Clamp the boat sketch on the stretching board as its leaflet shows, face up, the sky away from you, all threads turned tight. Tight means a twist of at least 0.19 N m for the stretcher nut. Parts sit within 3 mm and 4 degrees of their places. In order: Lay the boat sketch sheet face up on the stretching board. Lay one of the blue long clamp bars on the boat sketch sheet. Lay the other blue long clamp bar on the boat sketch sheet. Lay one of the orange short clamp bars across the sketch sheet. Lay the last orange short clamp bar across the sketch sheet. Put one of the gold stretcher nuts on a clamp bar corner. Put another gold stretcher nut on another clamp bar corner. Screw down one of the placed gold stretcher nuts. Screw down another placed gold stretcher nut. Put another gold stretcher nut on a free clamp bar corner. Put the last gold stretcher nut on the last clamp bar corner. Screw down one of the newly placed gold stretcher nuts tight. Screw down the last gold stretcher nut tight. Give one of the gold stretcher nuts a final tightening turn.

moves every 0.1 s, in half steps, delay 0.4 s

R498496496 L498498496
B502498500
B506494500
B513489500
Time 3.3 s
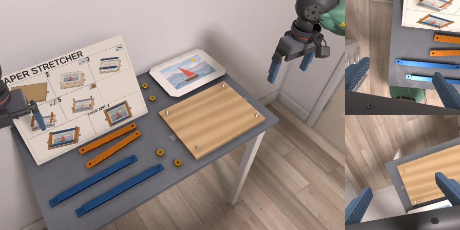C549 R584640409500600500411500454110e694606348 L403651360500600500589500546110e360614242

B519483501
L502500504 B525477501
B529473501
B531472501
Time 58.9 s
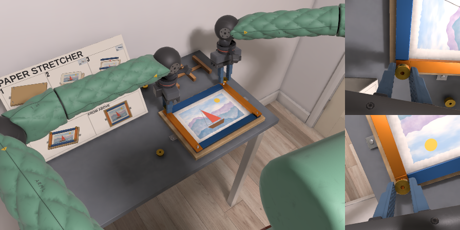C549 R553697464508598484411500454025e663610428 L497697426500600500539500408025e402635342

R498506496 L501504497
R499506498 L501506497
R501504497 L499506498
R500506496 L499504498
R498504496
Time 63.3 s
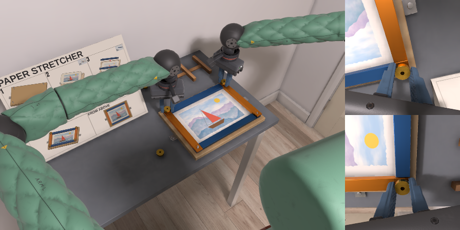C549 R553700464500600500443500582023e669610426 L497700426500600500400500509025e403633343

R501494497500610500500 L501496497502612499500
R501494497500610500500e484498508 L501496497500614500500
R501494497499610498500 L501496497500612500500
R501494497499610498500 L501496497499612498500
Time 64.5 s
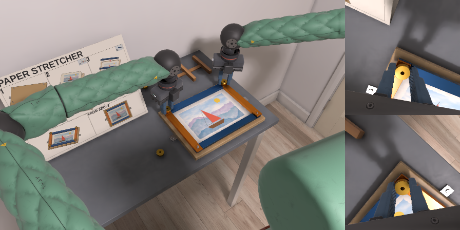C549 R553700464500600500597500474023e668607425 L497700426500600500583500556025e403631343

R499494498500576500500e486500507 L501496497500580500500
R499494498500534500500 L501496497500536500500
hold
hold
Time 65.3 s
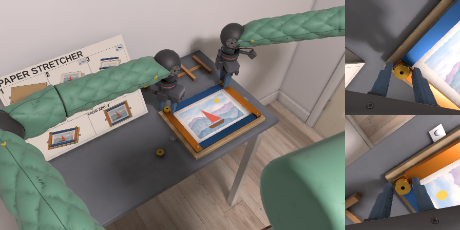C549 R553700464500600500523500403034e667604425 L497700426500600500589500454035e403631343

R501498497500390500500 L501498497500392500500
R499496498500392500500e490510507 L499498498500392500500
R499496498500390500500 L498498496500390500500
R498496496500390500500e492508506 L498496496502390499500e503506505
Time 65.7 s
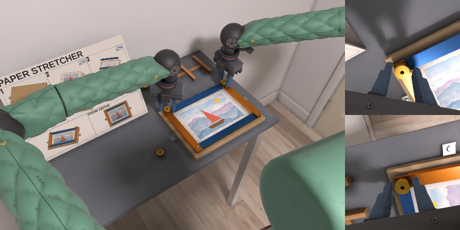C549 R553700464500600500573500431034e668606425 L497700426500600500600500510035e403631343

R498498496500390500500 L499496498502390499500
R499496498501390502500e487508506 L499496498500390500500
R501496497501390502500 L501498497500390500500
R501494497502390499500 L501496497500388500500e505506506
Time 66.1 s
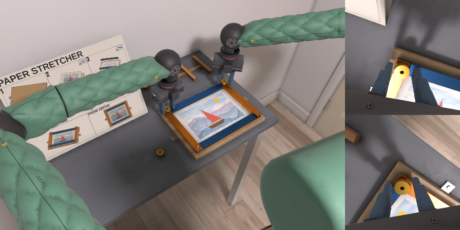C549 R553700464500600500600500495034e668607426 L497700426500600500569500572035e403631343

R501496497502390499500e488510508 L499496498502390499500
R499496498500390500500 L499496498502390499500
R499496498500388500500e490506507 L498498496500390500500
R500500496500390500500 L500500496500392500500
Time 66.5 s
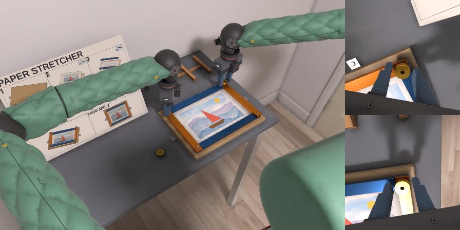C549 R553700464500600500564500577034e669609425 L497700426500600500485500599035e403632343

R499496498500390500500e487506506 L499496498500390500500
R499496498500390500500 L499496498500390500500
R498496496500390500500 L499496498500390500500
R500498496500392500500e490510507 L499496498500390500500
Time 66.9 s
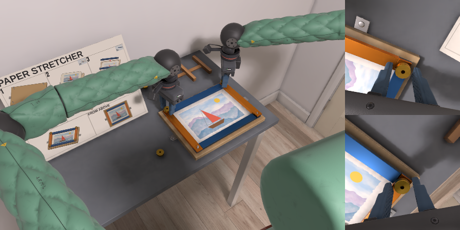C549 R553700464500600500498500600034e669609425 L497700426500600500424500565035e403632343

R499496498500388500500 L501496497500388500500
R499494498500392500500e486504507 L501498497500392500500
R499498498500392500500 L498500496500392500500
R499496498502388499500 L498498496500388500500
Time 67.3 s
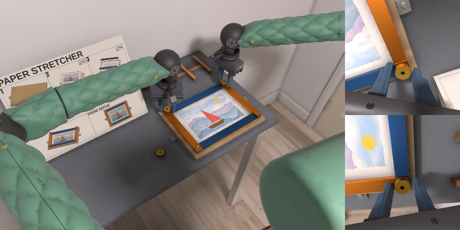C549 R553700464500600500426500567034e669611425 L497700426500600500401500489035e403633343

R499496498502388499500e490508507 L499496498500388500500e505506506
R500496496500390500500 L501496497500390500500
R500496496500390500500e486504507 L499496498501390502500
R501498497500410500466 L498498496500410500465
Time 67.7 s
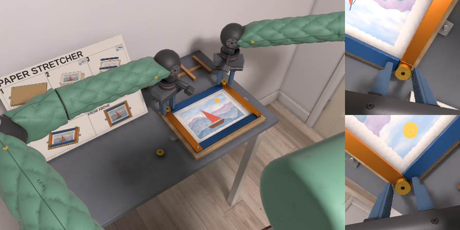C549 R553700464500600500402500482034e670612425 L497700426500600500449500414035e402635342

R499496498500454500500 L499496498500454500500
hold
hold
R499496498
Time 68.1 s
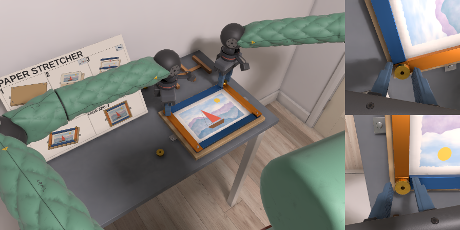C549 R553700464500600500438500421034e670612425 L497700426500600500518500402035e403635343

hold
hold
hold
hold
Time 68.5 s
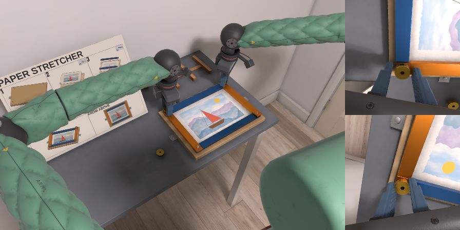C549 R553700464500600500455500410023e670613425 L497700426500600500538500407035e403636343

hold
R499496498500544500500 L501496497500544500500
R499496498500590500500e486500507 L501496497500590500500
R499496498500610500500 L501496497500610500500
R499496498500612500500e487498506 L501496497500612500500
R499496498500612500500 L501496497500612500500
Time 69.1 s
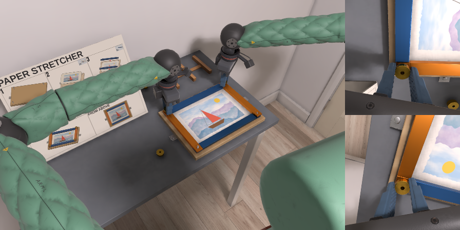C549 R553700464500600500452500412023e670613425 L497700426500600500535500406025e403636343

R499496498500610500500e487500506 L501496497500608500500
R499496498500610500500 L501496497500610500500
R499496498500612500500e486496507 L501496497500612500500e504498509
R499496498500612500500 L501496497500610500500
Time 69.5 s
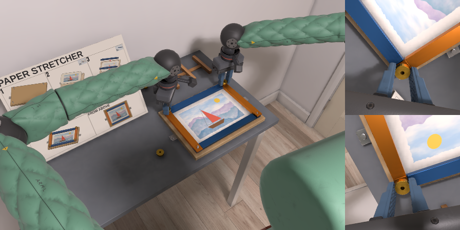C549 R553700464500600500404500473023e670612425 L497700426500600500457500410025e403635343

R499496498500612500500e486498507 L501496497500610500500
R499496498500610500500 L501496497500610500500
R499496498500608500500e487500506 L501496497500608500500
R501496497500612500500 L502496499500612500500
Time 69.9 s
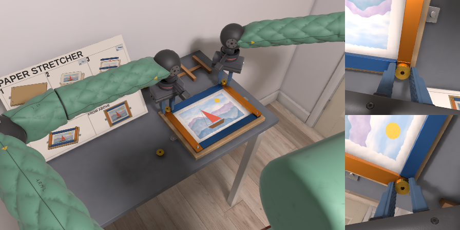C549 R553700464500600500414500551023e669611425 L497700426500600500405500469025e403633343

R501496497500610500500e487498506 L502496499500610500500
R501496497500610500500 L502496499500610500500
R501496497500610500500e483494506 L501496497500610500500
R501496497500610500500 L501496497500612500500e505498506
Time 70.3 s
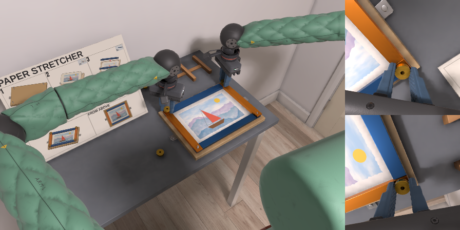C549 R553700464500600500479500598023e669610425 L497700426500600500413500549025e403633343

R501496497500610500500 L501496497499610498500
R501494497500612500500e484498508 L503496496499610498500
R501494497500610500500 L503496496499610498500
R501494497500608500500e484496508 L503496496500610500500
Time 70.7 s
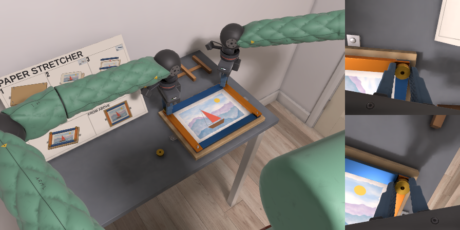C549 R553700464500600500557500582023e669608425 L497700426499600500476500597025e403632343

R501494497500610500500 L503496496500612500500
R499494498500612500500e486498507 L503496496500612500500
R499494498500610500500 L503496496500610500500
R499494498500608500500e481494507 L501496497500608500500
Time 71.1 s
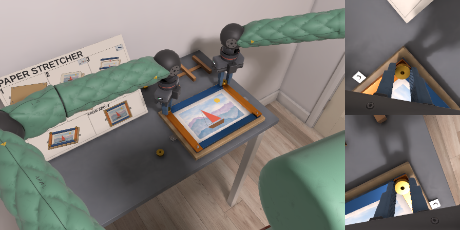C549 R553700464500600500599500515023e668607425 L497700426500600500554500584025e403631343

R499494498500610500500 L501496497500610500500
R499494498500608500511 L501496497500608500510
R499494498500580500500e486498507 L501496497498578501500
R499494498500534500500 L501496497498534501500
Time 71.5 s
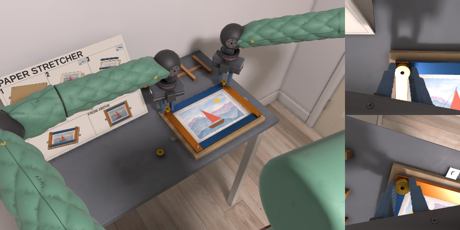C549 R553700464500600500578500437023e668606425 L497700426500600501599500517025e403630343

hold
R498498496500498500500 L498498496500498500500
R498496496500466500500 L498498496502466499500
R500496496500424500500e492512506 L498496496502424499500
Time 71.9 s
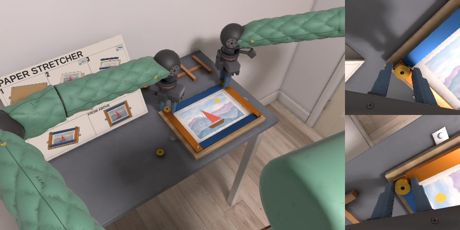C549 R553700464500600500526500403034e668605425 L497700427500600500590500456035e403630343

R501498497500400500500 L499496498500398500500e505504506
R501498497502390499500 L501496497500390500500
R499496498502390499500e490508507 L501498497500390500500
R499496498500388500500 L499498498500390500500
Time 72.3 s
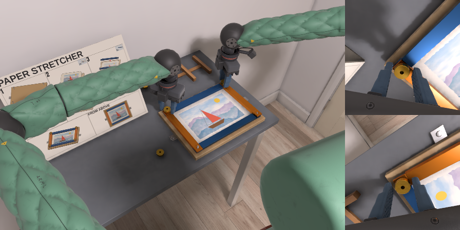C549 R553700464500600500533500406034e667605425 L497700426500600500593500462035e403631343

R498496496500392500500e492510506 L499496498500392500500
R500498496500390500500 L498498496500388500500
R499496498500392500500e487506506 L498498496500392500500
R499496498500388500500 L499498498502390499500e504510504
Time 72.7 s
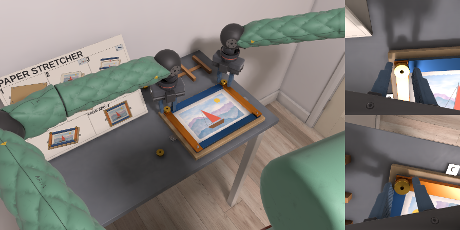C549 R553700464500600500594500465034e668607426 L497700426500600500588500548035e403631343

R499494498500392500500 L501496497502392499500
R501496497500390500500 L501494497500390500500
R501498497500390500500 L499498498500390500500
R499496498500390500500e489508505 L499496498500388500500e507506505
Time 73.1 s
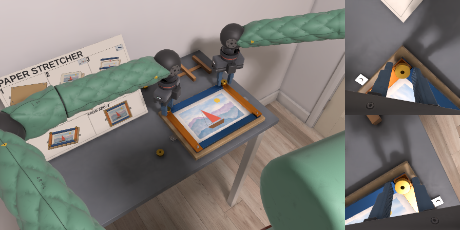C549 R553700464500600500589500545034e668607426 L497700426500600500525500597035e403632343

R501498497500390500500 L498496496500390500500
R498496496500388500500e494510505 L499496498500390500500
R499496498500392500500 L501496497500392500500
R499496498500390500500e490508507 L501498497500390500500
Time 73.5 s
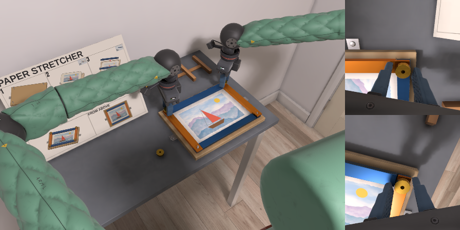C549 R553700464500600500538500593034e669609426 L497700426500600500455500590035e403633343

R501496497500390500500 L499498498500388500500
R498496496500390500500e487504506 L499496498501388502500
R498498496500390500500 L500498496501390502500
R499496498500388500500e492510506 L500498496500390500500
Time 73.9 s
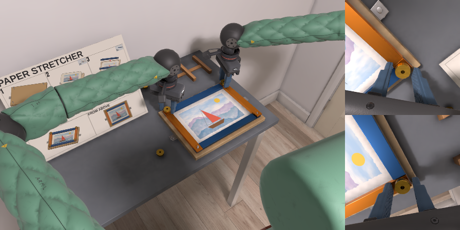C549 R553700464500600500450500587034e669611426 L497700426500600500402500519035e403633343

R501496497500390500500 L499496498500392500500
R499496498500390500500e486504507 L499498498500390500500
R498498496500390500500 L499498498500388500500e504512504
R498496496500392500500 L498496496500392500500
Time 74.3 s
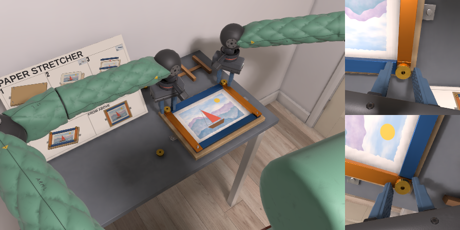C549 R553700464500600500403500522034e670612425 L497700426500600500419500441035e403634343

R501496497500390500500 L499496498500392500500
R501496497500412500466e492510506 L501498497500412500465
R499496498502454499500 L501496497500454500500
hold
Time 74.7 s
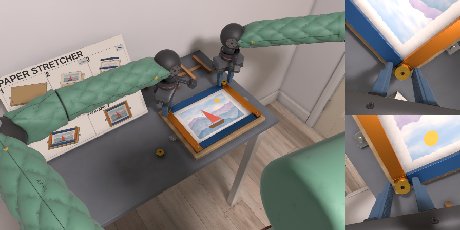C549 R553700464500600500418500443034e670612426 L497700426500600500489500401035e403635342

hold
L498498496500500500500
hold
hold
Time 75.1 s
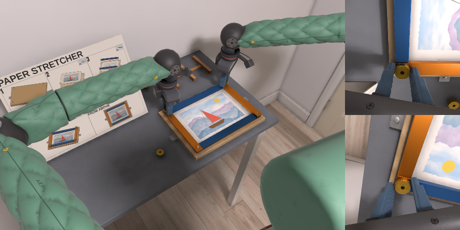C549 R553700464500600500456500410023e670613426 L497700426500600500538500408025e403636343

R499498498500500500500
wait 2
R499498498500546500500 L498498496500546500500
R499498498500592500500e487500506 L498498496500592500500e503498505
R499498498500608500500 L498498496500610500500
R499498498500612500500e489500505 L499498498500614500500
R499498498500610500500 L499498498500612500500
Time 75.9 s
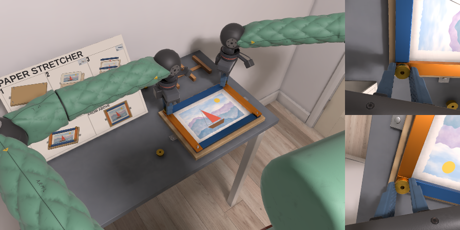C549 R553700464500600500456500410023e670613426 L497700426500600500539500408025e403636343

R499498498500610500500e487498506 L499498498500612500500
R499496498500610500500 L499498498500610500500
R499496498500608500500e489498505 L499498498500610500500
R499496498500608500500 L499498498500610500500
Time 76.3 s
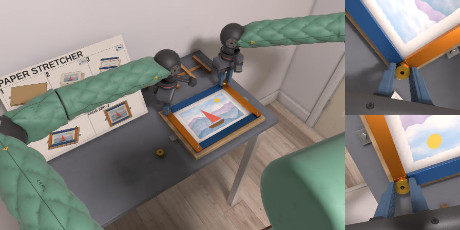C549 R553700464500600500404500473023e669612426 L497700426500600500457500410025e403635343

R499496498500610500500e487498506 L500498500502610499500e504498507
R499496498500612500500 L500498500502612499500
R499496498500610500500e489498505 L500498500502610499500
R499496498500610500500 L502498499502612499500
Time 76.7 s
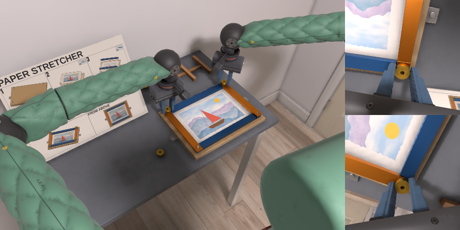C549 R553700464500600500414500551023e669611426 L497700426500600500405500469025e403634343

R499496498500610500500e489498505 L502498499500612500500
R499496498500610500500 L502498499500612500500
R499496498500610500500e487498506 L502498499501610497500
R499496498500612500500 L504498498501612497500
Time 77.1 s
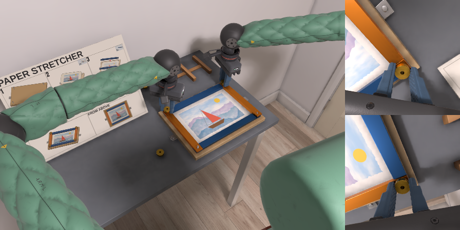C549 R553700464500600500469500595023e669610426 L497700426500600500408500539025e403633343

R499496498500608500500e487498506 L504498498499610498500
R499496498500608500500 L504496498500610500500
R499496498500610500500e483494506 L504496498500610500500
R499496498500612500500 L503496496499614498500e505498506
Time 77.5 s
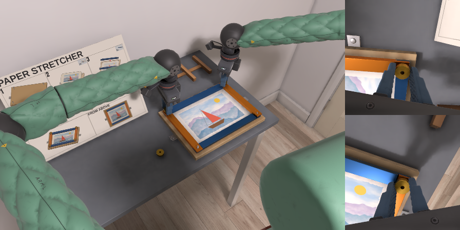C549 R553700464500600500549500587023e669609425 L496700426499600500466500594025e403632343

R499496498500610500500 L503496496499612498500
R499496498500612500500e486498507 L503496496500612500500
R499496498500612500500 L503496496500612500500
R499496498500610500500e484496508 L503496496500612500500
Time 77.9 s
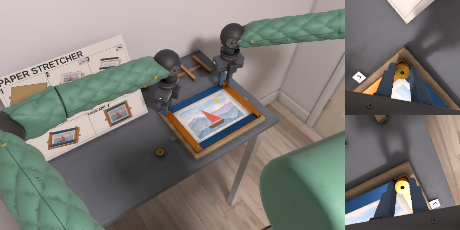C549 R553700464500600500599500514023e668607425 L497700427499600500554500584025e403631343

R499496498500608500500 L502496495500610500500
R499496498500608500511e487496506 L502496495500610500510
R499496498500576500500 L502496495500578500509
R499496498500534500500 L500496496498534501500
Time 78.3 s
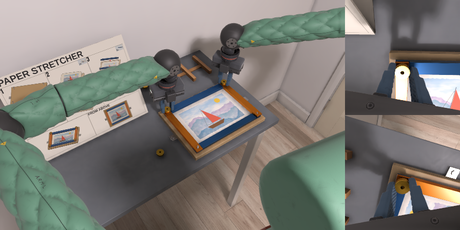C549 R553700464500600500578500437023e668606425 L497700427500600500598500518025e403630343

hold
R501496497500498500500
R501496497500466500500 L499498498502468499500
R498496496500422500500e486506507 L501498497502422499500
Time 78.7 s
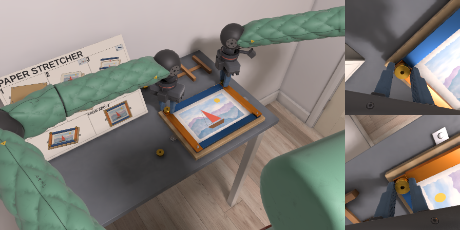C549 R553700464500600500524500403034e667605425 L497700426500600500589500454035e403630343

R498498496500394500500 L500498496500394500500
R499496498502390499500 L498496496500390500500
R501496497502388499500e490512507 L499496498500388500500e505506506
R501496497500388500500 L501498497500390500500
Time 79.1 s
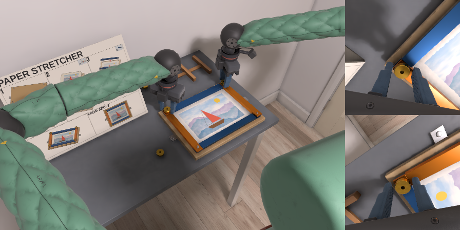C549 R553700464500600500540500408034e667605425 L497700426500600500595500470034e403630343

R498496496500390500500e490510507 L499498498500390500500
R498498496500390500500 L499498498500390500500
R499496498500386500500e492510506 L498496496502388499500
R501498497500388500500 L498498496502388499500
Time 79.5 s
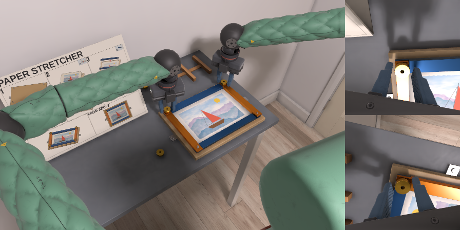C549 R553700464500600500595500468034e668607425 L497700426500600500587500549034e403631343

R501496497500388500500e487506506 L499496498500388500500e507508505
R501496497500388500500 L501496497500390500500
R499494498500386500500 L501496497500388500500
R499496498500386500500e490510507 L499498498500386500500
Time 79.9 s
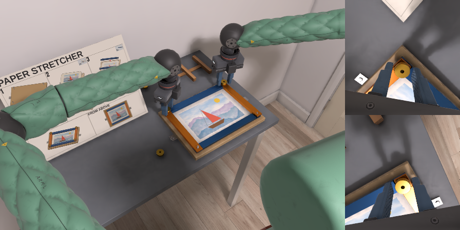C549 R553700464500600500588500548034e668608425 L497700426500600500523500597034e403632343

R499498498500390500500 L499496498502390499500
R498498496500390500500e490508507 L499496498502390499500e504506507
R500498496500388500500 L499498498500388500500
R499494498501386502500e487504506 L501496497500386500500
